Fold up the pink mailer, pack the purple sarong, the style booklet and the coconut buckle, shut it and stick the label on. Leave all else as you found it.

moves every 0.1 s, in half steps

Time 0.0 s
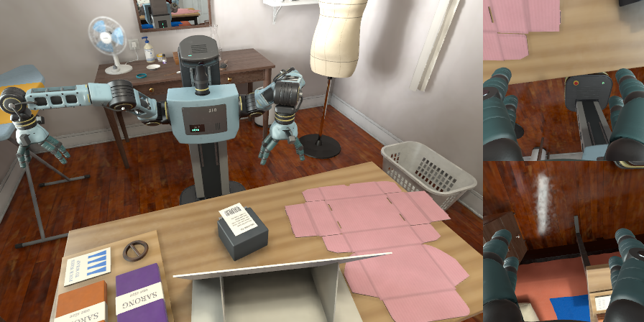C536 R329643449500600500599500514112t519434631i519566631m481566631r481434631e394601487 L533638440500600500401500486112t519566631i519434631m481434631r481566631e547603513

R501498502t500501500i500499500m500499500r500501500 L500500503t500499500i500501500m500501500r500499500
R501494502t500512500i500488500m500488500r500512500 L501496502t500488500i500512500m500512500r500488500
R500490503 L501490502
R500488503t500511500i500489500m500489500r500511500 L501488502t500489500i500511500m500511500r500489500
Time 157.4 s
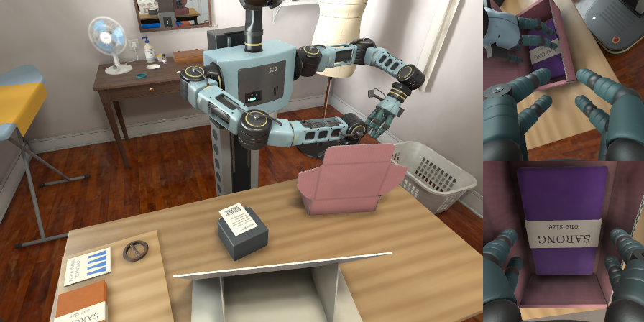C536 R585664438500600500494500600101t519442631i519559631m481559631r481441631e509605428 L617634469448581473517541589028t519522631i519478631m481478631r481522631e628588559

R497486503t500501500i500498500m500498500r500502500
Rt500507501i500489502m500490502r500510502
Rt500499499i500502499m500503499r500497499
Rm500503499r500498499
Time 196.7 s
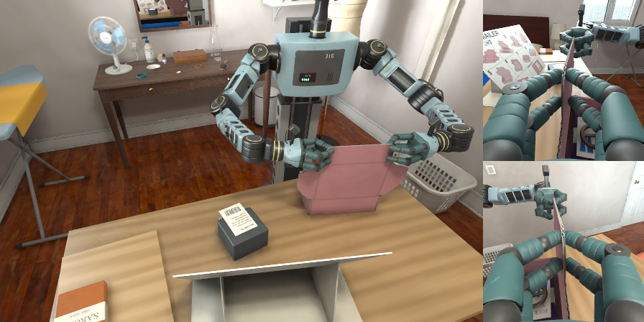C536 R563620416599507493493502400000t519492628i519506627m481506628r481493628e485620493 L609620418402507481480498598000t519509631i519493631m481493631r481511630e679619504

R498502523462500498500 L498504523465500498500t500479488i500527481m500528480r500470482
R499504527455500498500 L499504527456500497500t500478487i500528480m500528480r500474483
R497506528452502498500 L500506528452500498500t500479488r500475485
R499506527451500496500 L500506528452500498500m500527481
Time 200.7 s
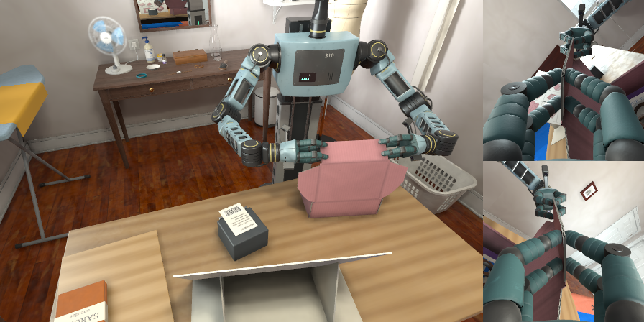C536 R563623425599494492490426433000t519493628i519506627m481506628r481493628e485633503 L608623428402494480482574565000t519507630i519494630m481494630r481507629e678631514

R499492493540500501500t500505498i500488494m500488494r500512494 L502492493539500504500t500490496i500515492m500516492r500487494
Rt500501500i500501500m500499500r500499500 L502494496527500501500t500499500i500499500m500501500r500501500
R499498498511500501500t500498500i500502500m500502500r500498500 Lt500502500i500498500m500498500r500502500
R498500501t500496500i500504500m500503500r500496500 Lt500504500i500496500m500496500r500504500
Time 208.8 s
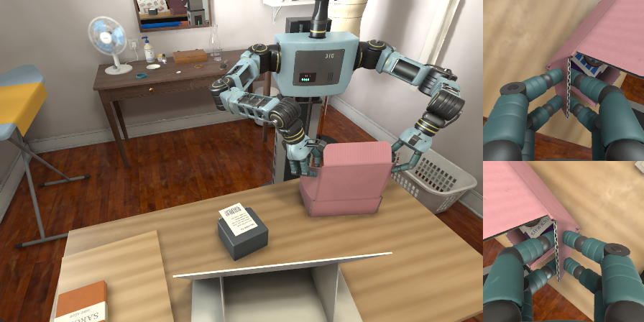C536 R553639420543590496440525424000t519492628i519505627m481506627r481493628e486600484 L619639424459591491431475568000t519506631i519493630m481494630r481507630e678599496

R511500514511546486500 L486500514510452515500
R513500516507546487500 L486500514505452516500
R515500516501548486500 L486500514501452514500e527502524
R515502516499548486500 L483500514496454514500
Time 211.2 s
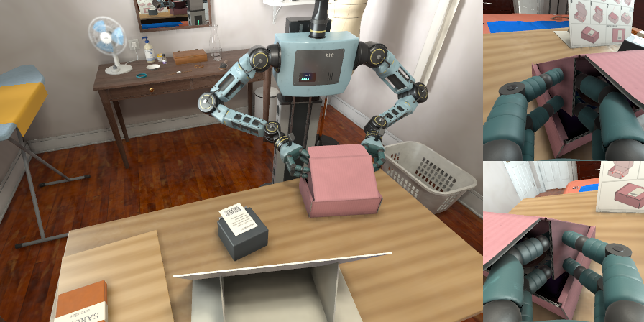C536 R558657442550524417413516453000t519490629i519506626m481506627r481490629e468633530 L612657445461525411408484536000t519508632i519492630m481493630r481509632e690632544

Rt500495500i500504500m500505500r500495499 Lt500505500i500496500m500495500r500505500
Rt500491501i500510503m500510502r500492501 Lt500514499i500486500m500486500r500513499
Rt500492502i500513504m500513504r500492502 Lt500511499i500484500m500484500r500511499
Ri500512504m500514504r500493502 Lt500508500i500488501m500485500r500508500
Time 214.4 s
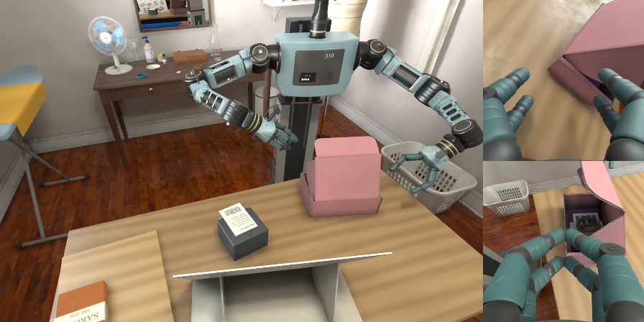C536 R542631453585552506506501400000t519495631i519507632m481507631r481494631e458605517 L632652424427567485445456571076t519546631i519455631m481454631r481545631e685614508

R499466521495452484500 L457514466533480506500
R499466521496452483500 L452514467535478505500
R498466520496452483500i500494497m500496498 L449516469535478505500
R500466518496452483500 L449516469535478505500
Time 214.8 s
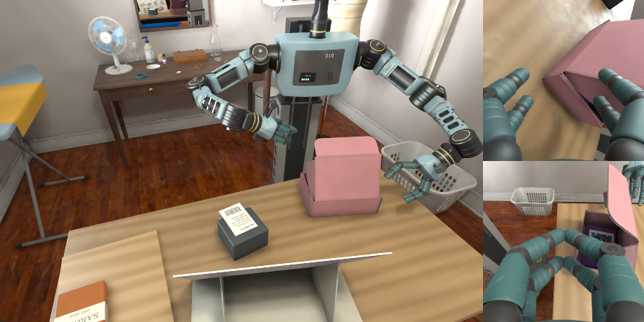C536 R541626457585544528533497406000t519495631i519507631m481507631r481494631e462609511 L625655418426566491440441554076t519546631i519455631m481454631r481545631e676614499

R501466520495452484500t500503498 L449516469533478506500
R502466522495452484500i500495498 L448514468533478506500
R501468520495454484500r500504498 L449514472532480508500r500501500
R501476514497468487500i500495498 L462510482524486504500
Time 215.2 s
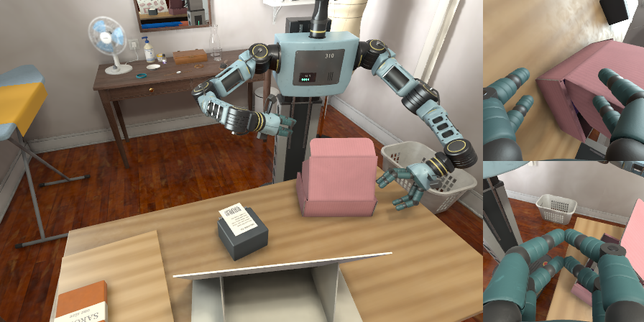C536 R541620460579537549556489418000t519495631i519507631m481507631r481494631e468612503 L616657412424564495438429533076t519546631i519455631m481454631r481545631e664613491

R500488510499482493500
Rt500503499
Lr500502500
Rt500502499i500496498
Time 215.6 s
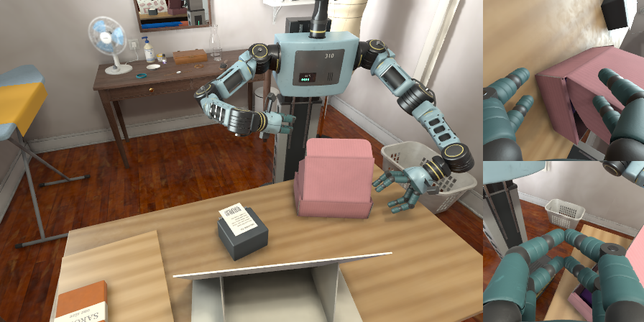C536 R541618461576535555562487423000t519495631i519507631m481507631r481494631e470612501 L614658411423564496437427527076t519546631i519455631m481454631r481545631e660612489

L500498503
hold
B503501497
Rm500497498 Lr500502500 B511503489
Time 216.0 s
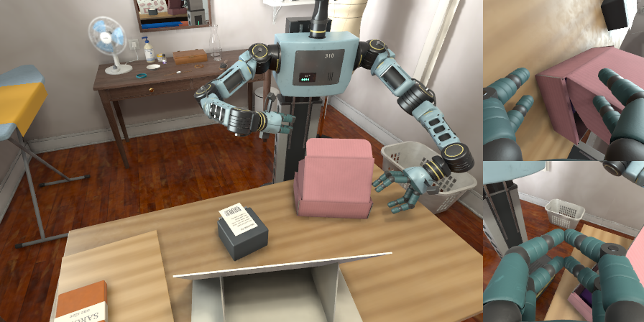C536 R541618461576535555562487422000t519494631i519507631m481507631r481494631e470612501 L613658410423564497437427528076t519546631i519455631m481454631r481545631e659612489

B519506482
B519506482
Lr500500499
Rr500503498 Lr500499500
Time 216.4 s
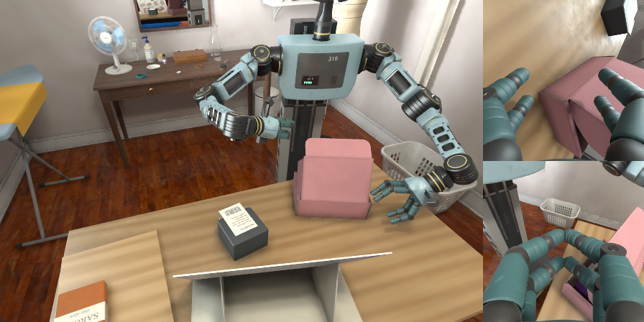C536 R539619455578535552559488420000t519494631i519507631m481507630r481494631e470612499 L609659401423564500439427530076t519546631i519455631m481454631r481547631e658612479

hold
hold
hold
hold
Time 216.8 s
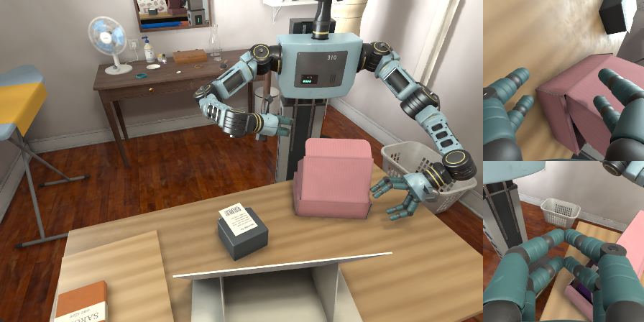C536 R539619457578535552559487420000t519494631i519507631m481507630r481494630e470612499 L609658403423564500439427530076t519546631i519455631m481454631r481546631e658612479

hold
Rt500502499
Ri500497498
hold
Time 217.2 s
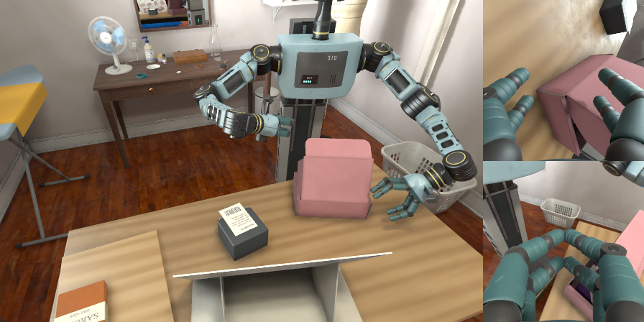C536 R539618457578535552559487420000t519494631i519507631m481507630r481494630e470612499 L609658403423564499438427530076t519546631i519455631m481454631r481546631e659612479

hold
hold
hold
R547492501506504501500 L459500510500502500500
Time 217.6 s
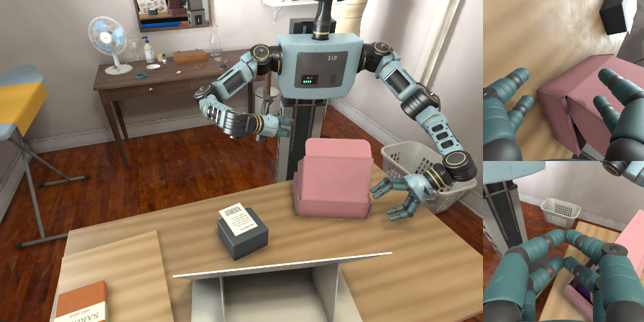C536 R539619457578535552559488420000t519495631i519508630m481507630r481494630e470612499 L609658403423564500438427530076t519546631i519455631m481454631r481546631e658612479

R591484498510508500500 L419502517503504500500
R628478496513512500500 L386504521504506499500
R637478494513514500500 L376504521506506501500
R637482494513514500500 L374504523504506499500
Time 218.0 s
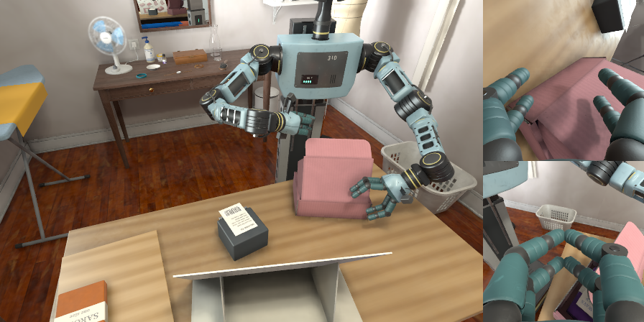C536 R559616455581532550554494416000t519495631i519508630m481507630r481494630e476615494 L591659406424565504439426530076t519546631i519455631m481454631r481546631e653613478

R630490492513512500500e558512458 L377504526503506500500
R610512490e555510463 L391506527503504500500
R586530489 L413506529501504502500
R553548505493504501500 L446504526496506501500
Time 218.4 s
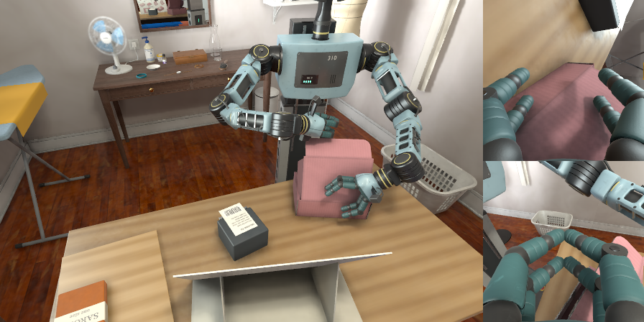C536 R576618454582529549551498414000t519495631i519508630m481507630r481494630e485617488 L574660410424564507440426531076t519546631i519455631m481454631r481546631e643614477

R530554527483504501500 L475502520488510502500
R513558544476504502500 L493500516483512501500
R506558552473502501500 L500498516481514502500
R503560552474500503500 L501498514481516502500
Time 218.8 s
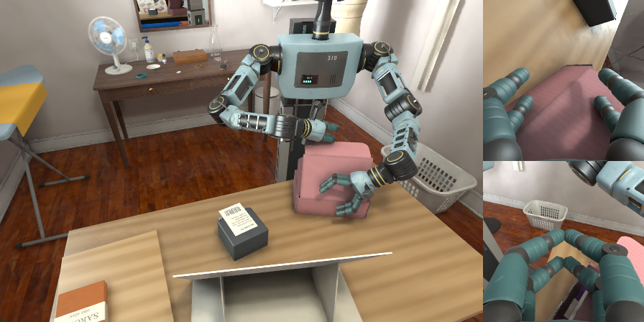C536 R579627460583536543550487414000t519495631i519508630m481507630r481494630e483620491 L572660412424564506443429541076t519546631i519455631m481454631r481547631e644616478

R505562547474500503500 L504500515481516502500
R504566543474500503500 L504502515481516502500
R503568539473500501500 L504502515481516502500e514504504
R503570539473500501500 L503504516481516502500r500496500e515502503
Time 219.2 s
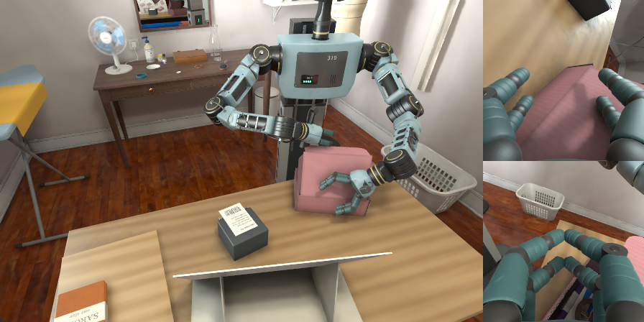C536 R579638466582543536550474417000t519495631i519508630m481507630r481494630e479623497 L572661414423564507448433553076t519546631i519455631m481454631r481549631e647618479

R502568534471500503500 L503504516483516501500r500495500e514500504
R501562520470500504500 L503504513487512500500r500494500e508504504
R501552502467500504500 L503504510492508499500r500492501
R500548490464498503500 Lr500492501
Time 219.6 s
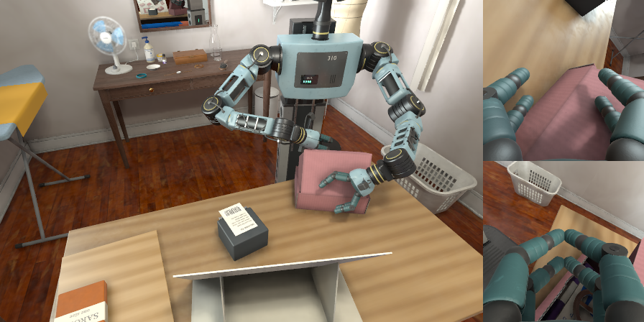C536 R579649469581551528551461423000t519495631i519508630m481507630r481494630e476625502 L572661415423564507452436560076t519546631i519455631m481454631r481548631e649618479

R500544484461498503500 Lr500494501
R499540480461500503500 Lr500493501
R499536477461500503500
R499532473463500505500 Lr500493501
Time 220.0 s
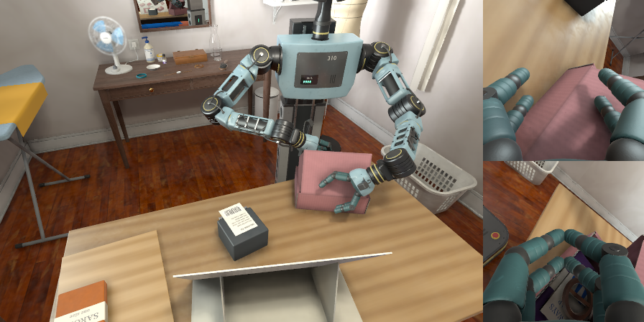C536 R579656465580557516552446434000t519495631i519508630m481507630r481494630e475626504 L572661415423564507452436560076t519546631i519455631m481454631r481547631e649618480

R499528470463500505500 Lr500493501
R499520470461500503500e496494501
R499512473458500503500 Lr500493501
R500504474457500504500
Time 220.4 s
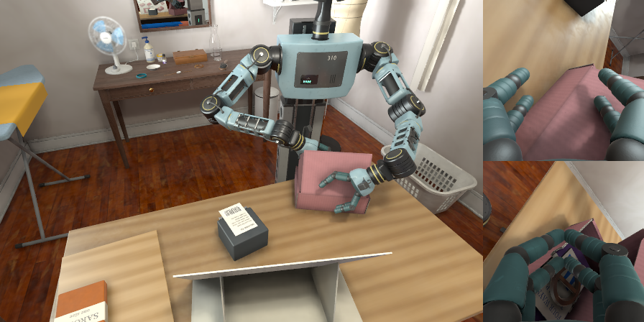C536 R579659460579561502553433448000t519495631i519508630m481507630r481494630e474626505 L572660415423564507452436560076t519546631i519455631m481454631r481547631e649618479

R499502477455500505500 Lr500492501
R499500477457500504500
R498496478457500504500 Lr500496500
R499482480461500503500
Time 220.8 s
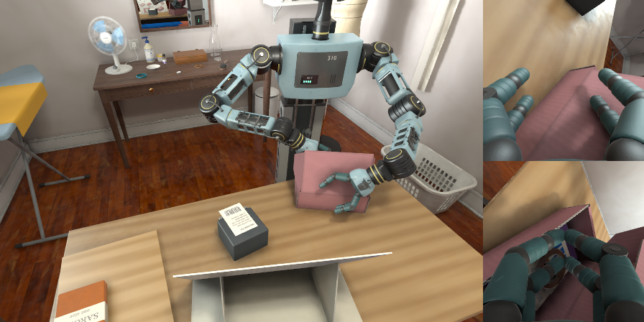C536 R578659456578562486555423466000t519495631i519508630m481507630r481494630e472625506 L572661415423564507452436560076t519546631i519455631m481454631r481541632e649618480

R500472487467500504500 Lr500499500
R501474492478500502500 Lr500501500
Lr500502500
R502494499497498500500 Lr500503500
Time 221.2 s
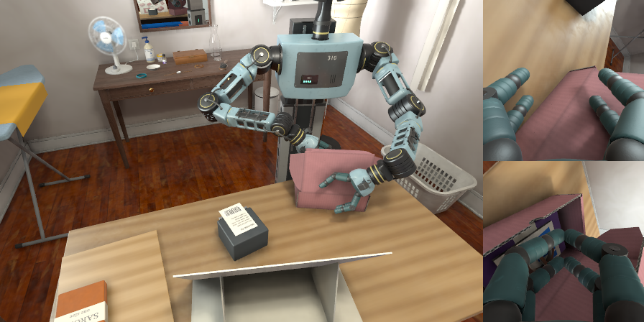C536 R578656454577560478556420476000t519495631i519508630m481507630r481494630e471624507 L572661415424564507452436560076t519546631i519455631m481454631r481541631e649618480

Lr500504500
R501498502 Lr500505500
Lr500506499
R497500515 L504500499r500507499
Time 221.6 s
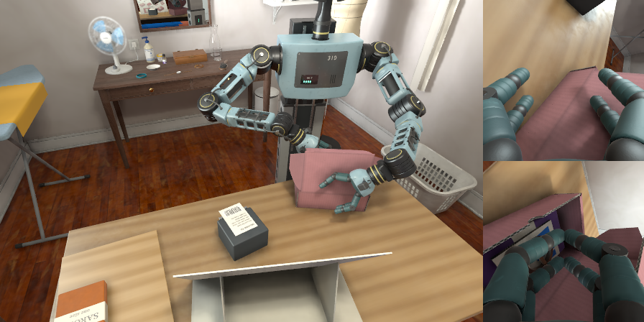C536 R578655454577560478556420477000t519495631i519508630m481507630r481494630e471624507 L572661415424564507452436560076t519546631i519455631m481454631r481542631e649618480

R486502537 L508494488r500507499
R471498550508504501500t500500499i500498499m500498499r500502499 L515488477t500488500i500512500m500512500r500489500
R453486546519510505500t500494500i500504500m500504500r500496500 L520484471497502500500r500487500
R438476532530516509500t500487501i500511501m500510501r500489501 L530480473495504497500t500488500i500512500m500512500
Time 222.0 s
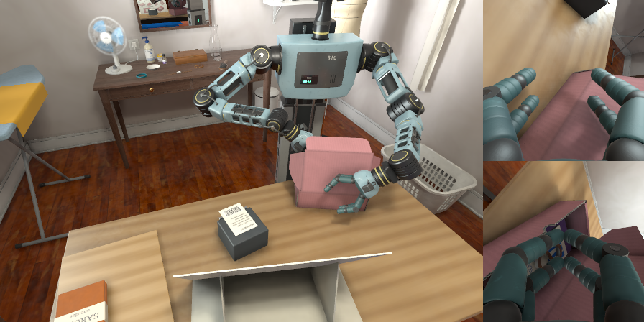C536 R573655461575562479556422470001t519492630i519509630m481508630r481492630e467621511 L575660411424564507452437561057t519536631i519463631m481463631r481536631e646616478

R430470518539520510500t500486501i500513501m500511501r500488501 L539478481489508493500t500493500m500507500r500493500
R426466511542522510500i500509501 L548474489485512491500t500493499i500510499m500510499r500491499
R427464508542522510500t500496500 L553474495482516491500t500496500i500505500m500504500r500496500
R425464507543522511500i500501500 L556472499481516492500t500495499i500507499m500507499r500493499
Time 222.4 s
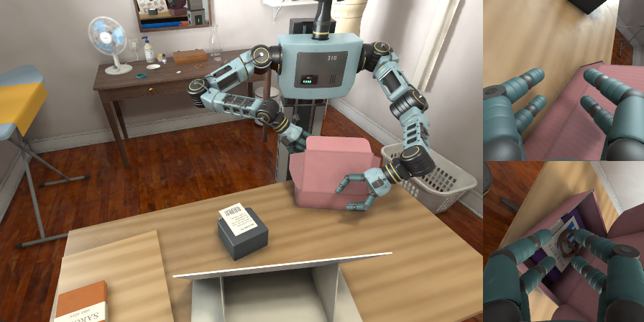C536 R560650462569570485555435447023t519480631i519519631m481518631r481482631e461612515 L582656409427568507454444569042t519529631i519471631m481471631r481529631e648612477

R424462502543524511500t500501500 L556472499482516491500t500487497i500518495m500518495r500482495
R429460498540526511500t500496500i500505500m500505500r500495500 L556472499482516491500t500496499i500506499m500506499r500494499
R438460496535532508500 L556472499482518491500t500502501i500496501m500497501r500503501
R447462495529538504500t500497500i500504500 L556472499482516491500t500507502
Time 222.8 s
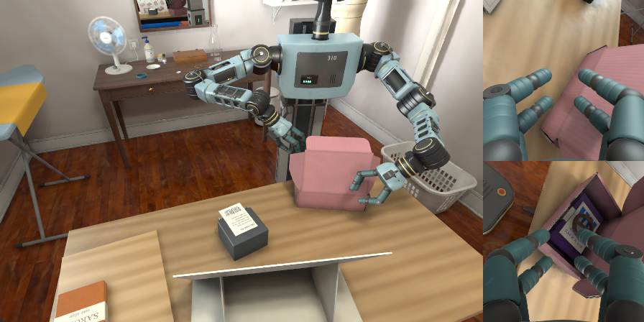C536 R548643462564577490547451427030t519477631i519523631m481522631r481478631e457605518 L591651408431572506459454579032t519525630i519477630m481477630r481523630e654610477

R452464492525542505500i500501500 L556472499482516491500r500507502
R455464493524542504500 L554472500482516491500
R457462489522542505500 L556472499482518491500i500499500
R459462487521544504500 L554472500482518491500m500499500
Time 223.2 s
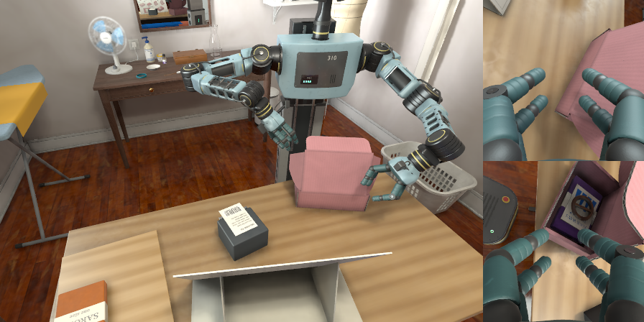C536 R541638460559580486528463411031t519476631i519524631m481523631r481477631e455599522 L600647407436576505464465587040t519528631i519472631m481473631r481527631e659608478

R462462485521544504500 L552472501481518490500
R470466486521544501500 L549474506483516488500e531480506
R479472484521544501500 L546474512484516490500e535478508
R490480485517544499500 L544474519484512490500t500498500i500503500m500503500r500497500e544486516
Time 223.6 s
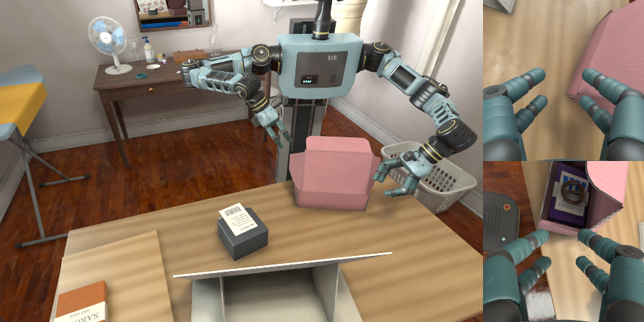C536 R536632457554582482505475403031t519476631i519524631m481523631r481477631e454596524 L608643408441581502471476593040t519528631i519472631m481472631r481528631e664605479

R497486487513546497500 L540474527485504491500t500491498i500514497m500514497r500486497
R504490489512546496500 L536472538487494493500t500498499i500504499m500504499r500496499
R507490489511548494500 L530472550488486494500t500489497i500516495m500516495r500484495
R511492488511548494500 L524472561488482494500t500502501i500498501m500498501r500502501
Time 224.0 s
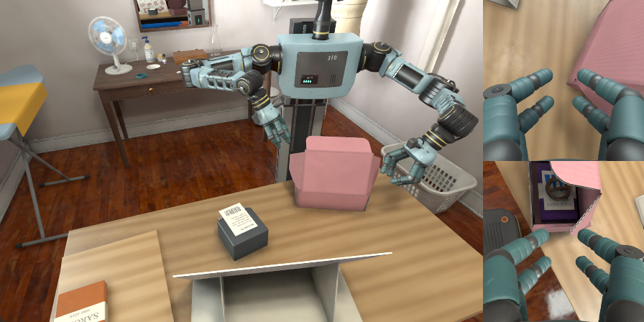C536 R536631455550582474478482404031t519476631i519523631m481523631r481477631e454596523 L614639414445583493467485593021t519520629i519483629m481483629r481517629e675605485

R513494487509548492500 L517474569488480494500t500495500i500507499m500507499r500493499
R514496486509546492500 L513474572489480496500t500504502i500493503m500493503r500508503
R514496486509546492500 L511474574489480496500t500502501
R516496487511548494500 L511474574489480496500
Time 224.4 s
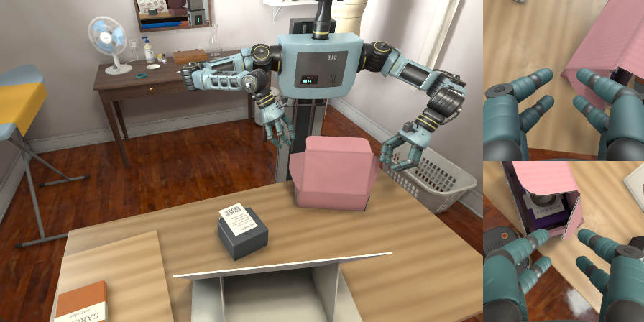C536 R538630452545582466453490412031t519476631i519523631m481523631r481477631e455598520 L617634425449584481456494589027t519522631i519479631m481479631r481521631e687604495

R517494486511548494500 L511476574491480495500
R517494486511548494500 L511476574492480496500
R516494485511548494500 L510474572492480496500i500499500m500499500
R513496487506540495500 L508478561492482496500
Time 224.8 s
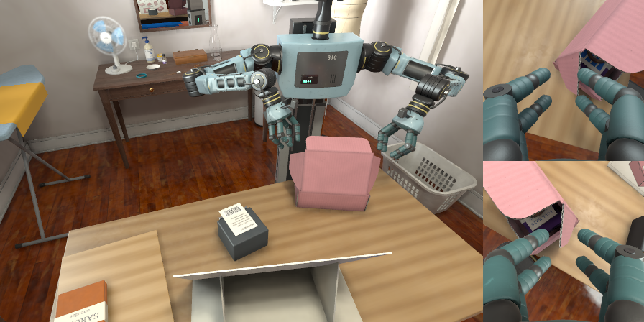C536 R540629449538583460431497428031t519476631i519523631m481523631r481477631e458601514 L619630436454584470445500584029t519523631i519477631m481477631r481523631e696602505

R508496494503526497500
L502494519
L499498506
hold
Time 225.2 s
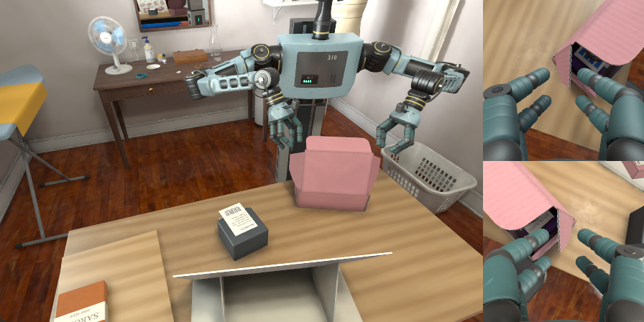C536 R541629448535583457425498434031t519476631i519523631m481523631r481477631e459603512 L619629439456584467442502582030t519523631i519477631m481477631r481523631e698600508

hold
R505526503490498498500t500502499i500497499m500498499r500502499 L492524506491502505500t500499500i500502500m500502500r500498500
R513548503481496495500t500506500i500494500m500495500r500505500 L485548507480504511500t500495500i500505500m500505500r500494500e515506531
R516560497471492490500r500505500e486502540 L480560504475506517500
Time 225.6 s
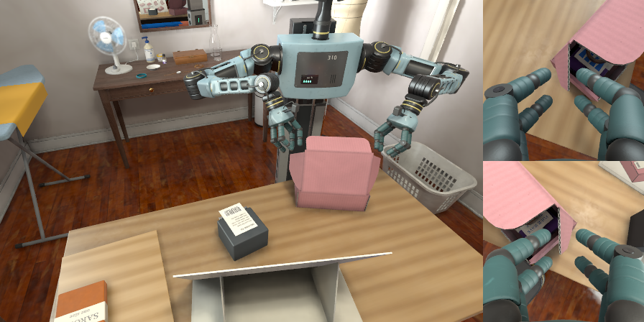C536 R542634448537580453426495433024t519480631i519520631m481521631r481479631e459603513 L617634440453580463443505582025t519520631i519480631m481480631r481520631e699601510

R518556490470492486500m500496500r500504500e486500537 L477554498475508520500t500495500i500504500m500504500
R517548483470492483500t500503499i500495499m500496499r500504499 L477548491475508523500t500495498i500509497m500509497r500491497
R516544482473492483500t500507497i500488496m500489496r500511496 L479544486478506523500t500499500i500501500m500501500r500498500
R513530487481494487500t500501500i500499500m500499500r500501500 L486532489483504517500r500501500
